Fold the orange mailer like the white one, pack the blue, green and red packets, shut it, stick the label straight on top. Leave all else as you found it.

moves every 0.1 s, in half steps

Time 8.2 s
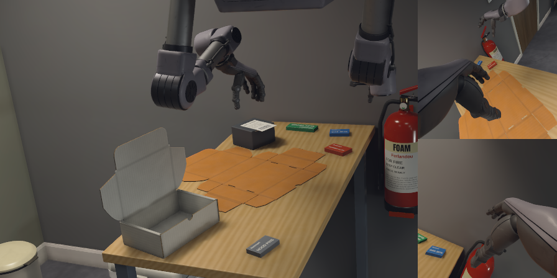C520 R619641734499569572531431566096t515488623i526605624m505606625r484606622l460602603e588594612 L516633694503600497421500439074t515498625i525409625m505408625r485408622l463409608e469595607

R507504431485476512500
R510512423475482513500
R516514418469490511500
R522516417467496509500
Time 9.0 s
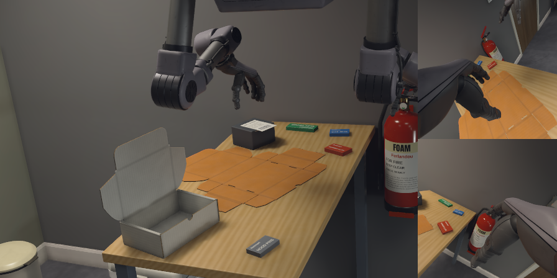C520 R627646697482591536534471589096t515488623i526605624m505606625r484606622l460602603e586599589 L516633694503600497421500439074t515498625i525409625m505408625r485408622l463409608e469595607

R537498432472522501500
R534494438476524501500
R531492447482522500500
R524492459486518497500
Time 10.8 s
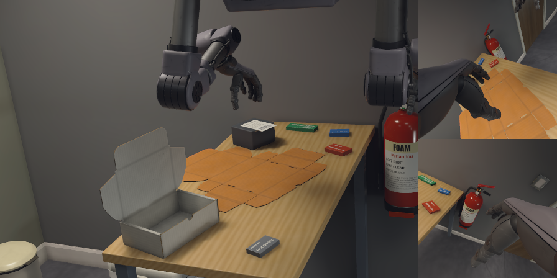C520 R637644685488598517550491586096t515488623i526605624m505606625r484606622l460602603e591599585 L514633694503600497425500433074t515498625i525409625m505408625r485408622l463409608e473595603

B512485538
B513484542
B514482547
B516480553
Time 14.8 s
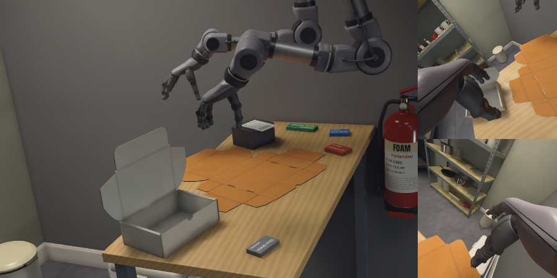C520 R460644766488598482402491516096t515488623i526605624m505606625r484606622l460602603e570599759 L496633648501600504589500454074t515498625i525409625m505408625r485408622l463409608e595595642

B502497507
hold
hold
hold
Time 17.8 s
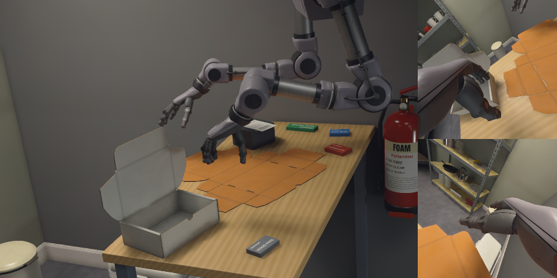C520 R459670765489598482401491515065t578552605i529632609m505632618r482625614l460605601e569625759 L496658648502600504589500455074t515498625i525409625m505408625r485408622l463409608e595620643

Rt479551470m500520484r498519485l496517485
Rt482521488r499510490
Ri500496502m500502498r499505494
Rt499500501i497476511m500483512r501493505l500501499
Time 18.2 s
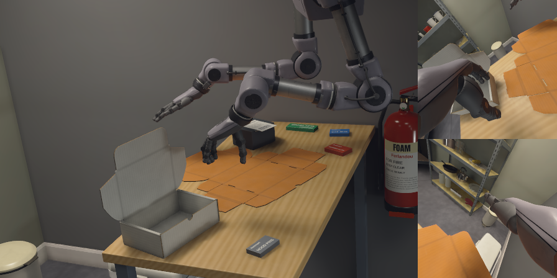C520 R459670765489598482401491515028t560601575i529637604m505651603r480644598l456621587e569625759 L496658648502600504589500455074t515498625i525409625m505408625r485408622l463409608e595620643

Rt503497503i496455507m500456517r503469516l504484510
Rt504496503i496452496m500447506r505448512l508463512
Rt503496503i498472492m500456494r505449499l510455503
Rt502497502m500477492r503470494l507468493
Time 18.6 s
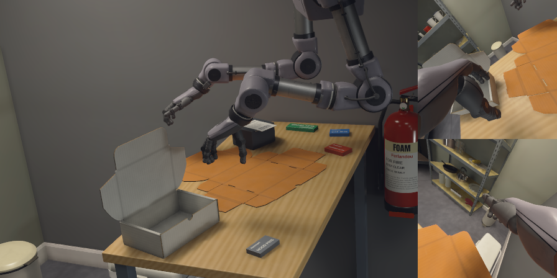C520 R459670765489598482401491515000t564597579i524584608m505594615r485591612l464584598e569625759 L496658648502600504589500455074t515498625i525409625m505408625r485408622l463409608e595620643

Ri500496497m500490496r501489496l503485493
Rr500496498l501495497
Rm500499500 L500502500
R498512498 L501514506500506500500
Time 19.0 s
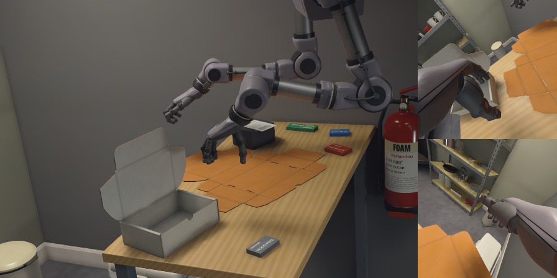C520 R459670765489598482401491515000t565596580i524580605m505584611r486579607l467569592e569625759 L496658648502600504589500455074t515498625i525409625m505408625r485408622l463409608e595620643

R495528494500498500500 L500530516502514500500
R489554491 L499554528502524500500
R485576488500496500500 L500574538502532500500
R482584486 L498580542504536500500
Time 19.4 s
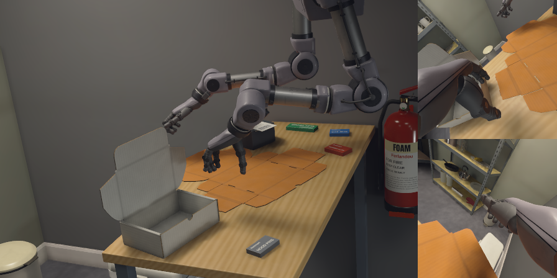C520 R457681763489598482401492513000t565596580i524580605m505584611r486579606l467569592e565625759 L496670653503600504581500441074t515498625i525409625m505408625r485408622l463409608e592621647

R484584486500496500500 L498582542504536500500
R487568487 L491586545504534500500
R491542495 L481586548502528500500
R496520498 L468574542502516502500
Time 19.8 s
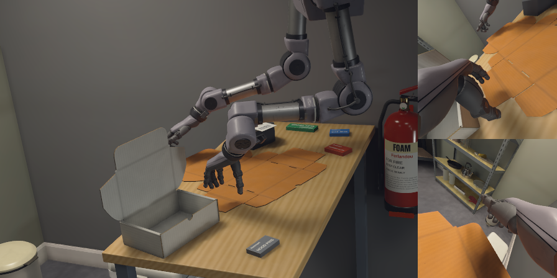C520 R454695761490598482401492511000t565596580i524580605m505584611r486579606l467569592e559624758 L494688663504600506564502423074t515498625i525409625m505408625r485408622l463409608e583624653

R498508498 L461560534
L468544523
L480530518498500500500
L491514509
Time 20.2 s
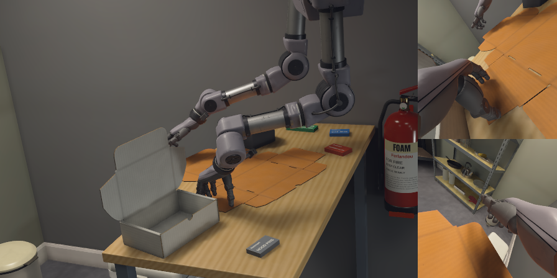C520 R454696760490598482401491511000t565596580i524580605m505584611r486579606l467569592e558624758 L488699669504600506562502421074t515498625i525409625m505408625r485408622l463409608e573625657

R502500500
hold
hold
hold
L502510500
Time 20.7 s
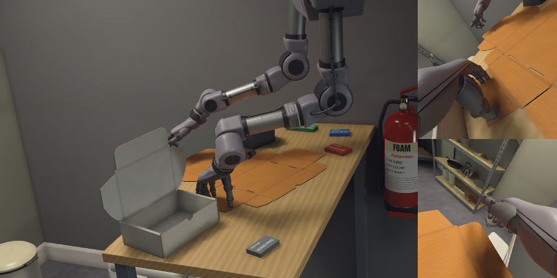C520 R454696760490598482401492511000t565596580i524580605m505584611r486579606l467569592e559624758 L487699670504600506562502421074t515498625i525409625m505408625r485408622l463409608e573625658

L504520500
L506522501
L510518499
L517514492502496500500t498497500
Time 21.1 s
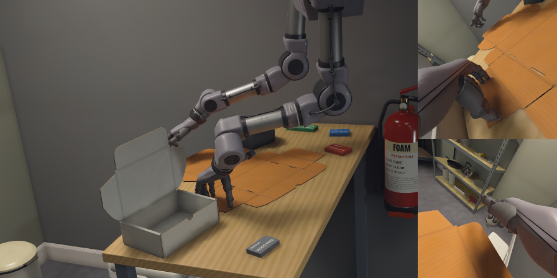C520 R454696760490598482401492511000t565596580i524580605m505584611r486579606l467569592e559624758 L487700670504600505562502422075t516499624i525409625m505409624r485408622l463409608e572624659

L527512485502490500500
L536510480502486500500m500501501
L542512478502484500500
L544510477502482498500t501503500m500503501
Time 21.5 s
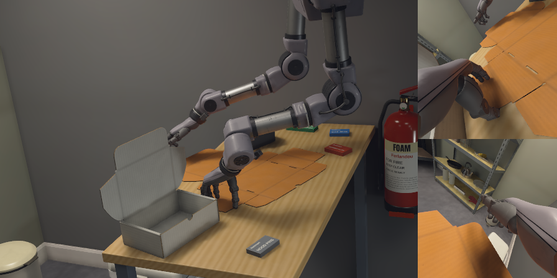C520 R454696760490598482401492511000t565596580i524580605m505584611r486579606l467569592e559624758 L492700666502600506569503428076t514496624i525409625m505402625r485408622l463409608e580624657

L544510477502482498500t501502500m500508501
L544512479500480498500m500510501
L544512481498480496500m500511501
L545512483497482494500m500512501
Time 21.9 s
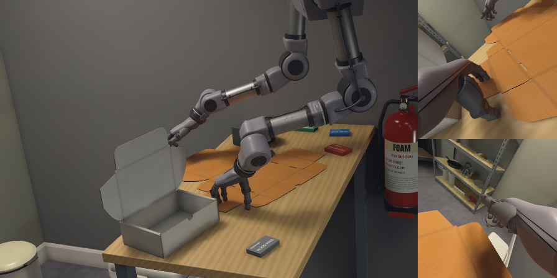C520 R454696760490598482401492511000t565596580i524580605m505584611r486579606l467569592e559624758 L499700662500600507579504438077t515497624i525409625m505402625r485408622l463409608e590622655

L546512483499482494500m500513500
L548512483499482494500m500515500
L549512485497482494500m500514500
L545512489497482494500m500512501
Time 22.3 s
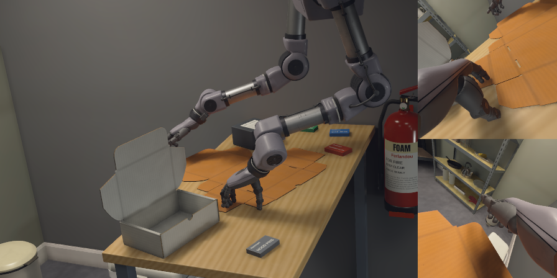C520 R454696760490598482401492511000t565596580i524580605m505584611r486579606l467569592e559624758 L507700659499600507586504449074t515497624i525409625m505408625r485408622l463409608e599620655

L539512492499486494500
L530512495499492494500
Lm500507501
L510512501m500494500
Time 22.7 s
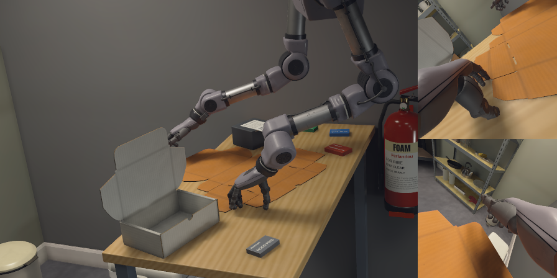C520 R454696760490598482401491511000t565596580i524580605m505584611r486579606l467569592e559624758 L511700658501600507589502455065t514493624i525409625m505418626r485408622l463409608e603618655

Lt501506500m500491500
Lt501507500m500490500
Lm500493500
R511500505502502498500 L508502501t501507499m500495499
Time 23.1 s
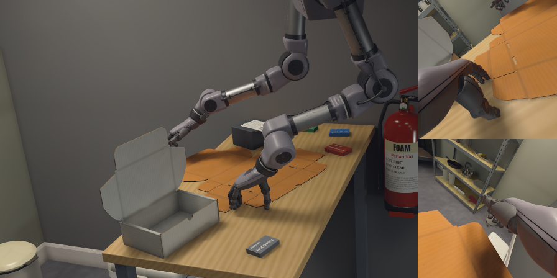C520 R454696760490598482401491511000t565596580i524580605m505584611r486579606l467569592e559624758 L511700658501600507589502455073t515496625i525408625m505408625r485408622l463409608e603618655

R528500513504508496500 L506488503502502500500t501506499i500501500
R551502523505516491500 L495480509502510502500t500501500m500501500
R572502535507526489500 L482486516505524506500t499498500m500503500
R587504541508532485500 L472494519507532507500t499497500
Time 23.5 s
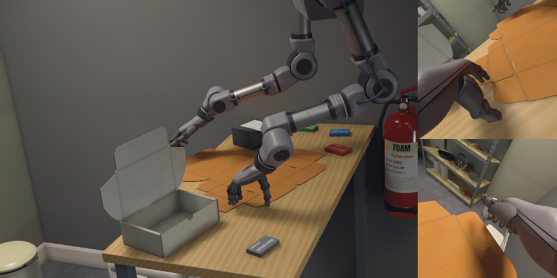C520 R464696765493599486403497523000t565596580i524580605m505584611r486579606l467569592e567625757 L510697660500600508585505448077t515500624i525409625m505407625r485408622l463409608e602618654

R593504543508534485500 L472498521507534507500
R593504545508534483500 L470498521507534507500
R591504545508532483500 L472498521507534505500
R579510540508528485500 L478504518507528505500
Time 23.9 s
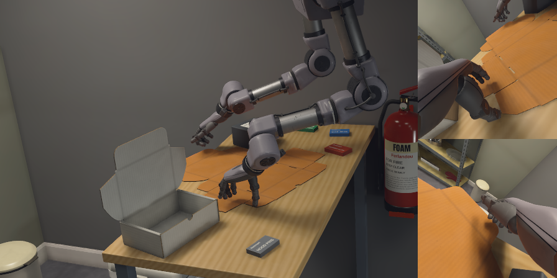C520 R485697775503600492412506546000t565596580i524580605m505584611r486579606l467569592e582623758 L504697665497599513569511428074t515498624i525409625m505408625r485408622l463409608e593621650

R557516528507522489500 L489514513504518504500
R532524515503512494500 L497514508
R513532505 L498508504
R496524496 L505504506
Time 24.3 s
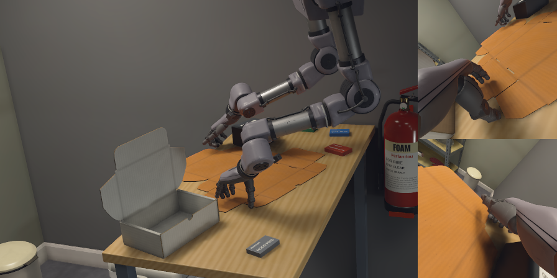C520 R493702779507600495417509555000t565596580i524580605m505584611r486579606l467569592e585623759 L502699667497599515562514423075t515499624i525409625m505408625r485408622l463409608e589622650

R489512489 L509504509502500500500t500498501
R484504486500496500500 L517504506502496500500t501498501
R476500482500490500500 L524506498502490500500
R472500479500486500500 L531506493500486500500t503498500
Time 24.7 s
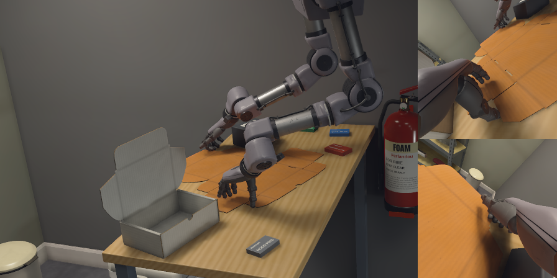C520 R489703776507600495415509553000t565596580i524580605m505584611r486579606l467569592e582623757 L504699667497599515564514425073t513497624i525409625m505408625r485408622l463409608e592622651

R472500479500486500500 L533506489500484500500t504500500
R472502479500486500500 L533506491502484500500
R471504477500486500500 L531504491502484500500t503503500
R473502475500486500500 L531504491502484500500
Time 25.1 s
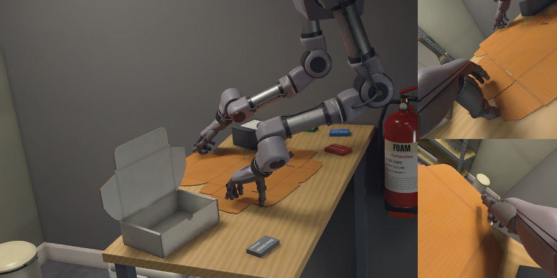C520 R483704771508600496410509543000t565596580i524580605m505584611r486579606l467569592e576624755 L510699665495599515572514432071t515495624i525409625m505408625r485408622l463409608e600619651

R475502474500484500500 L533504491500484500500t502504500
R475502474500484500500 L531504491500484500500t501505500
R475500474500486500500 L531504493502484500500t501505500
R475500472500486500500 L531504493502484500500t501505500
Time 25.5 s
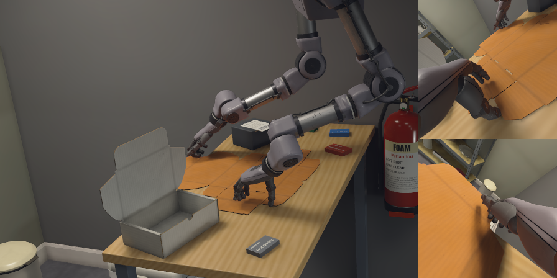C520 R477704766508600497406509533000t565596580i524580605m505584611r486579606l467569592e571624752 L516699663494599514579514441073t516496625i525409625m505408625r485408622l463409608e607616651

R477500472500486500500 L533504492500484500500
R477500472500486500500 L534504494500484500500t500504500
R477500472500486500500 L532504497500484500500t500504500
R484500478500488500500 L524504498500488500500
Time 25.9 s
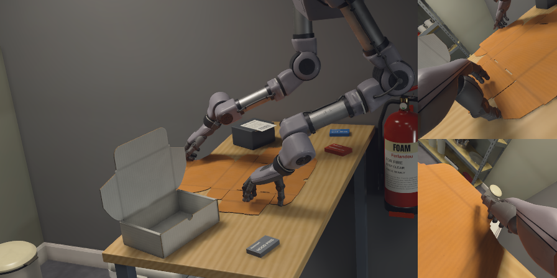C520 R471704760508600498403508523000t565596580i524580605m505584611r486579606l467569592e566624749 L522699662493599513586513450074t515498625i525409625m505408625r485408622l463409608e613613653

L514504499
R502494504 L504498496
R505484512 L497490486
R493476513496498504500 L470484483500498496500t500500499
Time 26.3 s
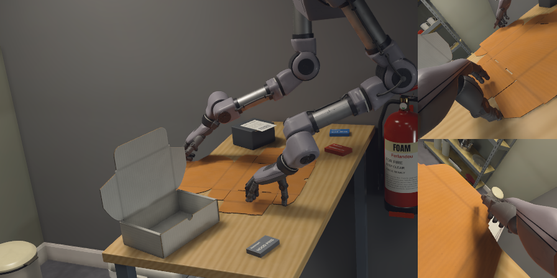C520 R471702760508600499402509520000t565596580i524580605m505584611r486579606l467569592e566624749 L523698660492599513587513452077t516501625i525409625m505408625r485408622l463409608e614612652

R469472509489496511500 L436486485495500488500t499498499
R446480508484494518500 L427492490493502487500t499497500
R436496507482492522500 L445496494493500489500
R446506504484494522500 L471498495495500492500
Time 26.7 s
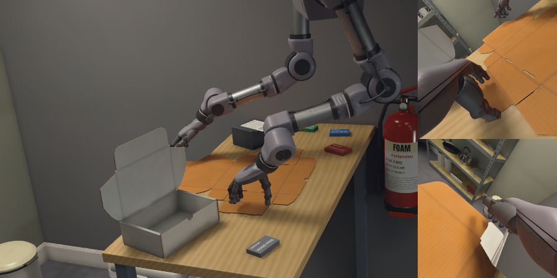C520 R461698761497599489401499515000t565596580i524580605m505584611r486579606l467569592e562624755 L511696658501600509587503451074t515498624i525409625m505408625r485408622l463409608e603618653

R460506506488496515500
R476504502491498509500
L500500500r500501500
L500500500
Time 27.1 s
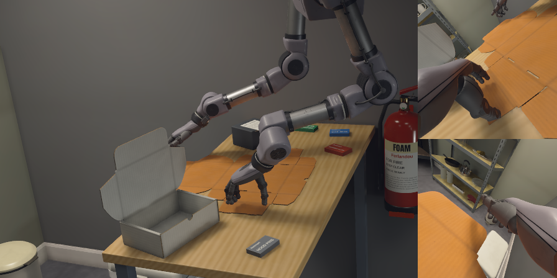C520 R455699761489598482401492514000t565596580i524580605m505584611r486579606l467569592e558624758 L509696658502600508587502451074t515498625i525409625m505408625r485408622l463409608e601618653

hold
hold
L494504501
L486510503
L482512504498498502500
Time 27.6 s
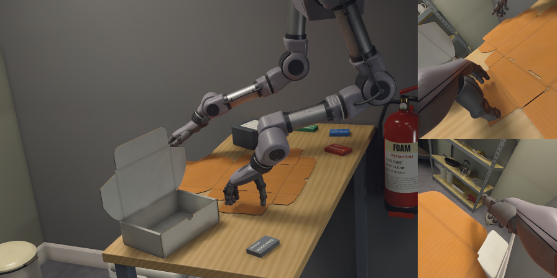C520 R455699761489598482401492514000t565596580i524580605m505584611r486579606l467569592e558624758 L508697658502600508587502451074t515498625i525409625m505408625r485409622l463409608e600619654

L482514504
L488510501
L492504501
R500500500
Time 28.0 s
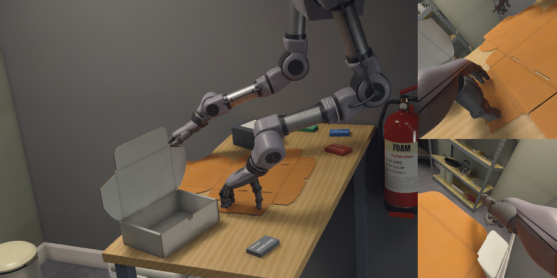C520 R455699761489598482401492514000t565596580i524580605m505584611r486579606l467569592e559624758 L505699658501600507588503452074t515498625i525409625m505408625r485409622l463409608e597620655

hold
hold
L502506500
L504518502
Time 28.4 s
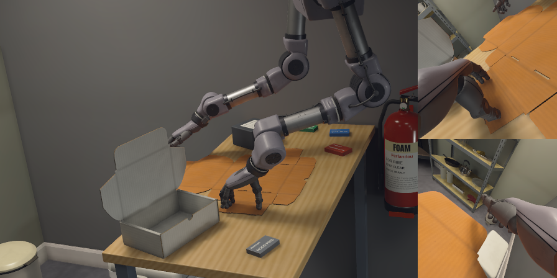C520 R455699761489598482401492514000t565596580i524580605m505584611r486579606l467569592e558624758 L505699658501600507588503452075t515498624i525409625m505408625r485409622l463409608e597620655

L506524501
L512530501
L514530501m500500501
Lt499496500
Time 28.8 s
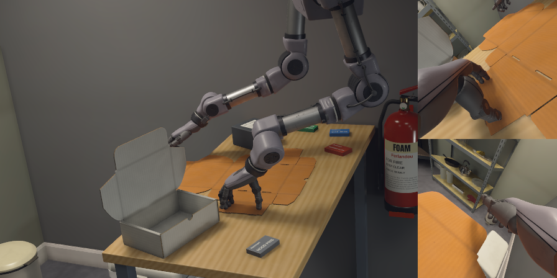C520 R454699761489598482401492514000t565596580i524580605m505584611r486579606l467569592e558624758 L504700658502600506588501452076t516500624i525409625m505409624r485409622l463409608e596620656

Lt499496501m500499502
Lt499495501
hold
R500506500500498500500 L514532501t499494501m500499502
R496516500 L514530501
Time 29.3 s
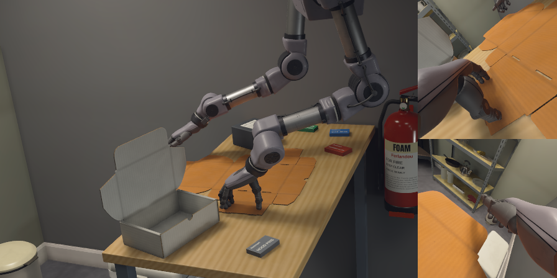C520 R454700761489598482401492513000t565596580i524580605m505584611r486579606l467569592e558624758 L504700658501600506588502452076t516500624i525409625m505409624r485409622l463409608e597620656

R496528500500498498500 L514528501t498494501m500499503
R500540500500498496500 L514526501t498493501
R504546500499498494500 L514526501
R506546499499498494500
